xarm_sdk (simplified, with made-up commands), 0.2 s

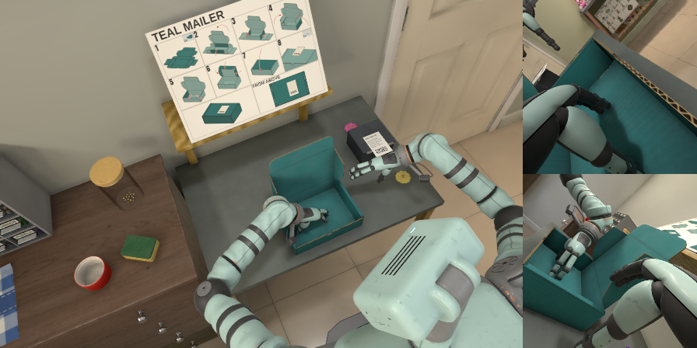R 534 -181 875, 14 44 -89, 26 85 46, 81, tips 13 -10 103, 18 89 104, 4 89 105. L 499 16 773, 1 -3 -100, -6 100 -3, 81, tips 12 10 103, 17 -86 105, 3 -89 105. Base. Camera 41 224 1876, 54 -10 -84, -35 -93 -12
right.set_servo_cartesian([534.2, -180.9, 874.9, 152.3, -0.1, 162.8])
right.set_gripper_position(850)
right.move_thumb(13.2, -10.3, 103.3)
right.move_index(17.8, 88.6, 104.0)
right.move_middle(3.8, 89.4, 104.7)
left.set_servo_cartesian([499.1, 16.2, 772.5, -178.4, 0.5, -176.6])
left.set_gripper_position(850)
left.move_thumb(12.2, 9.5, 103.4)
left.move_index(17.3, -86.5, 105.1)
left.move_middle(2.8, -89.2, 104.6)
base.move(0.0, 0.0, 0.0)

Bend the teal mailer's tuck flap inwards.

right.set_servo_cartesian([524.0, -191.1, 884.2, 152.4, -0.2, 162.8])
right.set_gripper_position(673)
right.move_thumb(12.2, 1.8, 104.3)
right.move_index(17.8, 72.6, 105.0)
right.move_middle(3.8, 76.4, 104.7)
left.set_servo_cartesian([498.6, 17.5, 763.1, -178.8, 0.2, -176.8])
left.move_thumb(13.3, 8.4, 103.9)
left.move_index(17.3, -88.3, 105.1)
left.move_middle(3.2, -89.3, 105.6)
